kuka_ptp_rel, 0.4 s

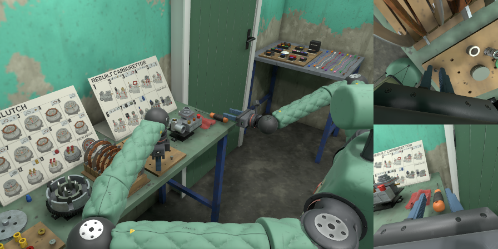R joints 109 76 -124 141 -11 -65 -77, 684 -343 899, 100 -1 -7, -1 -100 0, 48. L joints 95 45 -87 113 -85 95 -67, 700 152 869, 0 0 -100, 70 -71 0, 18. Torso joints 451. Base. Camera 49 835 1626, 52 -68 -52, -79 -61 2

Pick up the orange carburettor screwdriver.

R: PTP_REL {A1 -0.47, A2 -0.53, A3 0.04, A4 -0.60, A5 -0.39, A6 0.02, A7 0.47}
L: PTP_REL {A1 0.15, A2 -0.03, A3 0.12, A4 -0.04, A5 0.19, A6 0.17, A7 0.02}
L: GRIP(0.0)
